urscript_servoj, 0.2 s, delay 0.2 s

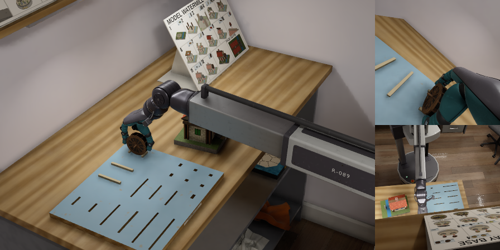R joints 21 91 273 4 -54 -7, 862 -292 908, 0 0 -100, 96 -28 0, 71, tips 16 0 122, 24 87 123, 6 86 123, -8 31 78, -18 32 70. Torso joints 592. Base. Camera 345 1084 1954, 20 -80 -56, -97 -24 -2
servoj([0.3748, 1.5915, 0.273, 0.0681, -0.9470, -0.1150])
rq_move(61)
set_thumb([0.016, 0.000, 0.122])
set_index([0.024, 0.087, 0.123])
set_middle([0.006, 0.086, 0.123])
set_ring([-0.008, 0.031, 0.078])
set_little([-0.018, 0.032, 0.070])
set_torso([0.592])
set_base([0.000, 0.000, 0.0000])

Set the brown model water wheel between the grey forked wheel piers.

servoj([0.3749, 1.5928, 0.273, 0.0681, -0.9485, -0.1150])
rq_move(112)
set_thumb([0.016, 0.021, 0.122])
set_index([0.023, 0.077, 0.124])
set_middle([0.006, 0.077, 0.122])
set_ring([-0.008, 0.030, 0.074])
set_little([-0.016, 0.031, 0.066])
